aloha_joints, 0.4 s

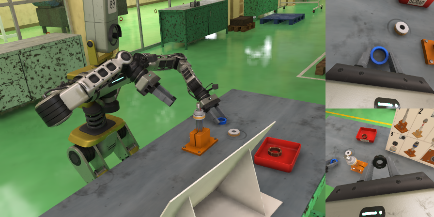R joints 106 48 -76 128 -111 83 -123, 453 -114 265, 74 20 -65, 36 -92 13, 37. L joints 40 77 -59 126 -146 45 53, 470 276 16, 72 -17 -67, -22 -98 0, 49. Torso joints 360. Base. Camera 990 -914 663, -53 74 -40, 83 55 -9
[0.699, 1.336, -1.032, 2.194, -2.543, 0.791, 0.918, 0.44, 1.854, 0.838, -1.330, 2.236, -1.935, 1.455, -2.146, 0.34, 0.360, 0.000, 0.000, 0.000]

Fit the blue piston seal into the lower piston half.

[0.802, 1.356, -1.052, 2.225, -2.439, 0.829, 0.869, 0.35, 1.852, 0.840, -1.332, 2.240, -1.940, 1.453, -2.144, 0.25, 0.362, 0.000, 0.000, 0.000]
